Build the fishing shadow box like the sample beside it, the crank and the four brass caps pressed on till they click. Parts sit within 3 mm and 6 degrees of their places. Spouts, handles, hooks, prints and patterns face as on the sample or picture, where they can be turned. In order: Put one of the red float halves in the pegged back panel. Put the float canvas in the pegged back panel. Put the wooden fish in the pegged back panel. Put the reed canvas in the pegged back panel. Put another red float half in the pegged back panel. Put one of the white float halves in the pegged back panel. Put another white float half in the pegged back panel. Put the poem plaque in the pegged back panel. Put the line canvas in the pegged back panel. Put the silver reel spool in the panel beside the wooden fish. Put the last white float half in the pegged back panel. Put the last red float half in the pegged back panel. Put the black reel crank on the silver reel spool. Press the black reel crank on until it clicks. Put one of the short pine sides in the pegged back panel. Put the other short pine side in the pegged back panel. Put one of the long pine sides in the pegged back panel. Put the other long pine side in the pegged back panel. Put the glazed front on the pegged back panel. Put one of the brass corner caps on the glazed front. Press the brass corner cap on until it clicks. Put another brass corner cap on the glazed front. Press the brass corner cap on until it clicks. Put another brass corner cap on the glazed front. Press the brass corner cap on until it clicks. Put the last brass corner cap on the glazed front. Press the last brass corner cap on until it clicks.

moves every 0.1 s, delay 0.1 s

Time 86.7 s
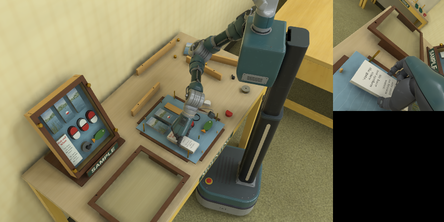C551 R519828467500600500440500420033t515513624i516577626m506545562r490543556l478542551e544779569

R501510499
R501508500
R501508500
R501510500
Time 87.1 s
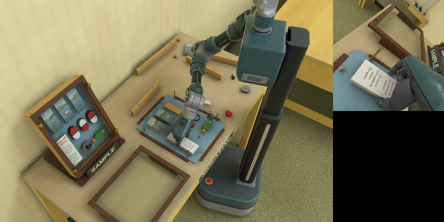C551 R519831467500600500440500420033t516512624i515577625m506545562r490543556l478542551e545780569

R501509500
R501509500
hold
hold
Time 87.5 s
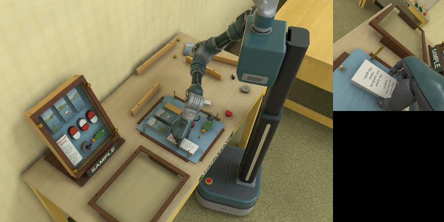C551 R519832466500600499440499420033t516512624i515576625m506545562r490543556l478542551e545780568

Rt501514499i501488499
R501504500t500505500i500496500
R501503500t500499500i500501500
R501501500t500499500i500501500
R501500500t500498500i500502500
R501497500t500498500i500502500
